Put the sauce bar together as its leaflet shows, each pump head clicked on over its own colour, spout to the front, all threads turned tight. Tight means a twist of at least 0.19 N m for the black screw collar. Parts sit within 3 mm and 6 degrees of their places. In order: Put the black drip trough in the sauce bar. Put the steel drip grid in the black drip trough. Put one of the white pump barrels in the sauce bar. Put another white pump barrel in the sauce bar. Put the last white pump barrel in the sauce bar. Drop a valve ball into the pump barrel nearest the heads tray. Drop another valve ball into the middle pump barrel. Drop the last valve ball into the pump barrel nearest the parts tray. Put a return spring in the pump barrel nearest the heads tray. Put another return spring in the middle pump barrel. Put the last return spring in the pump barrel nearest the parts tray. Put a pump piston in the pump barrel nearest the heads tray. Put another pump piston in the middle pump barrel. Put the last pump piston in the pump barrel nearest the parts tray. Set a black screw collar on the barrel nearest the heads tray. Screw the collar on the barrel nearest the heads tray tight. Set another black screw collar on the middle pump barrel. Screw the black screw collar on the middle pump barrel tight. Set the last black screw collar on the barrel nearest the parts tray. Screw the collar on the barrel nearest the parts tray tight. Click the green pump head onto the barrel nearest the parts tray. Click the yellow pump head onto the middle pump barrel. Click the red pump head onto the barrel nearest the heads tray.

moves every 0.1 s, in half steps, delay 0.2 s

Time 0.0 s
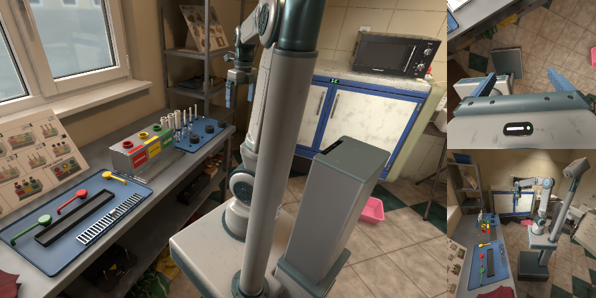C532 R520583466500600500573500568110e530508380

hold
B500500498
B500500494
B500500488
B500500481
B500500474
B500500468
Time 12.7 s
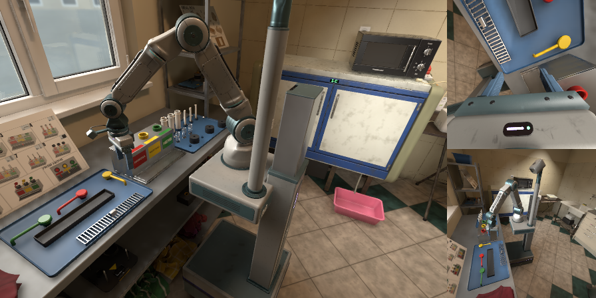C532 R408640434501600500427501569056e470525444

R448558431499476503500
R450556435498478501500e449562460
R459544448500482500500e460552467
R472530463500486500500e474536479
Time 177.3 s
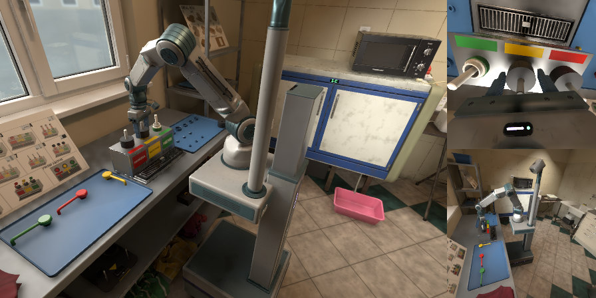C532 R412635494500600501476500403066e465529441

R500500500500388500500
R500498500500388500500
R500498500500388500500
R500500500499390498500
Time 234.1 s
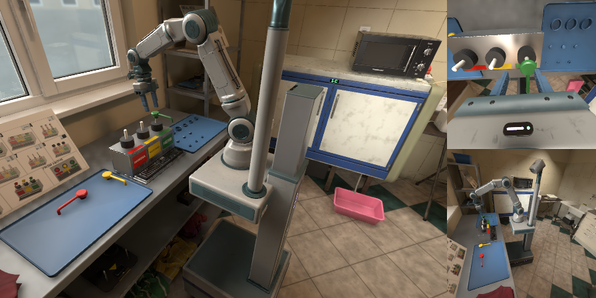C532 R419610510516599493541500591056e480519473

R439512414500470500500
R440516415498470501500e462520470
R440520415499468503500
R442528416499470503500
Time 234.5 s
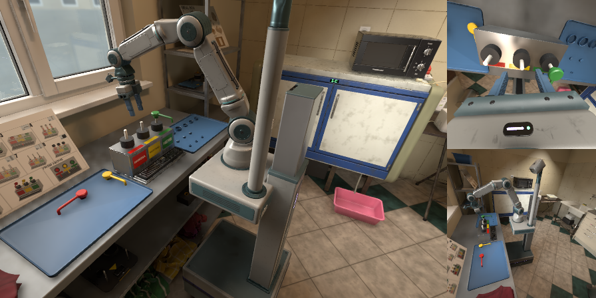C532 R407609493517599497521499598058e475521468

R444536417498472501500
R444546422498474501500
R446554425501474502500
R450560430501474502500
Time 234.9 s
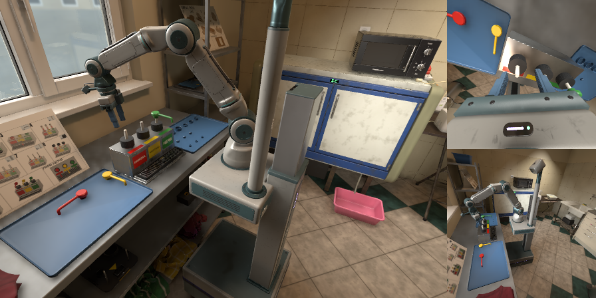C532 R394615474516599500498500600058e466527462

R454564432499476503500
R464576447498482501500
R477590467498488501500
R488600486
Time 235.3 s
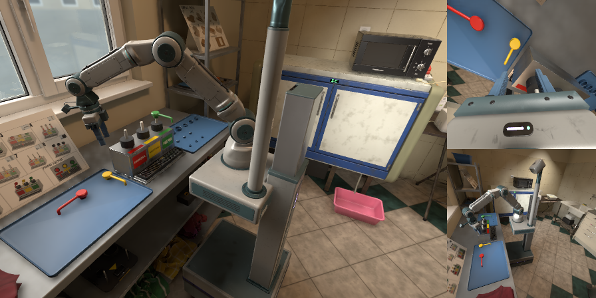C532 R382630457515599504477500597058e452539455

R497598495
R500578500
R501554502
R501528502
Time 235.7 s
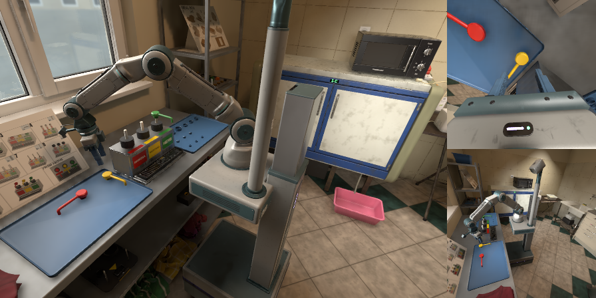C532 R379648454515599504474500597058e446546454

hold
hold
hold
hold
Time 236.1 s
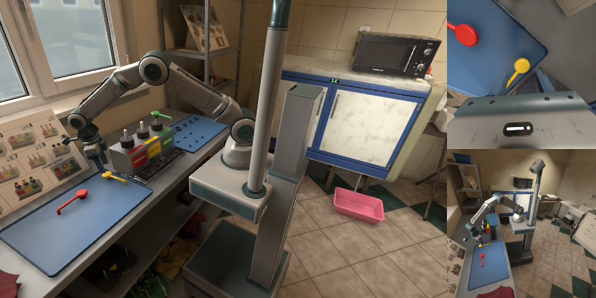C532 R380656454515599504474500597058e444550454

R501516502500502500500
R502532503
R502540503501502502500
R501538502501502502500
R503532501
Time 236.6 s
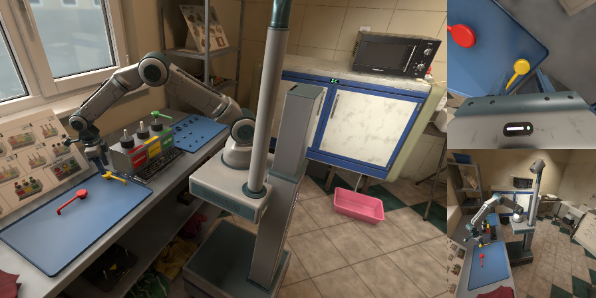C532 R380660455515599504475500597058e443552454

R500526500
R500516500
hold
hold
